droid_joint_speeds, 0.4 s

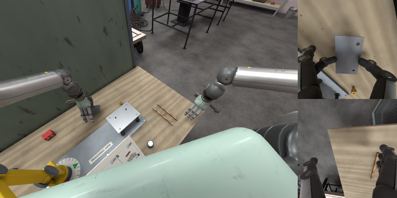R joints 99 84 -124 125 -64 -22 8, 376 -421 88, 15 -8 -99, -48 87 -14, 126, tips 0 -86 138, 23 85 140, 0 85 140, -23 84 140. L joints 87 34 -117 77 -62 4 -53, 585 261 40, -1 -1 -100, 99 -13 -1, 51, tips 0 36 134, 23 -84 142, 0 -34 136, -23 -91 138. Torso joints 806. Base. Camera 124 -21 708, 54 -16 -83, -28 -96 0

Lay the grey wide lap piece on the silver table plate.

[0.00, 0.01, 0.00, 0.01, 0.00, 0.00, 0.00, 0.00, 0.000, 0.000, 0.000, 0.000, 0.000, 0.000, 0.000, 0.000, 0.000, 0.000, 0.000, 0.000, 0.17, 0.25, -0.02, 0.47, -0.07, -0.09, -0.18, 0.71, 0.000, -0.003, -0.001, 0.000, 0.005, 0.003, 0.000, 0.010, -0.008, 0.000, 0.011, 0.006, 0.000, 0.000, 0.000, 0.000]
